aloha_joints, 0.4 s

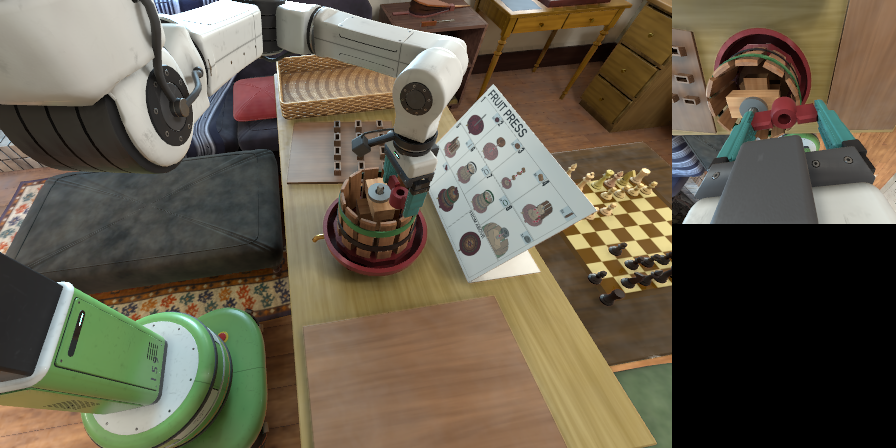R joints -75 79 96 119 -77 -90 -51, 677 95 247, 0 0 -100, 13 -99 0, 84. Torso joints 552. Base. Camera 482 -269 705, 10 57 -82, 98 -19 -1
[-1.315, 1.380, 1.673, 2.070, -1.351, -1.576, -0.897, 0.89, 0.552, 0.000, 0.000, 0.000]

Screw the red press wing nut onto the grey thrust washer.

[-1.478, 1.404, 1.677, 2.067, -1.371, -1.559, -0.789, 0.79, 0.552, 0.000, 0.000, 0.000]
